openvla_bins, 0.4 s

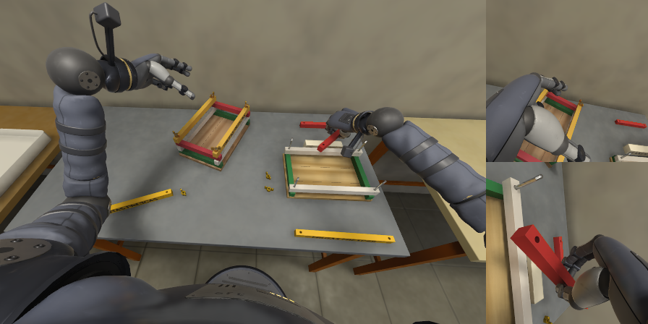R 343 -103 675, 38 24 89, -64 -62 45, 13, tips 15 33 124, 24 61 125, 6 61 124, -10 43 56, -22 42 51. L -141 -206 476, 79 18 59, 25 79 -56, 96, tips 15 12 123, 23 -106 124, 6 -106 125, -10 -40 67, -22 -39 60. Base. Camera 625, 0 -59 -81

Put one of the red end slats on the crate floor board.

156 145 105 127 94 82 0 128 128 128 128 128 128 128 128 128 128 128 128 128 128 128 128 128 128 128 128 128 255 128 128 128 128 128 128 128 128 128 128 128 128 128 128 128 128 128 128
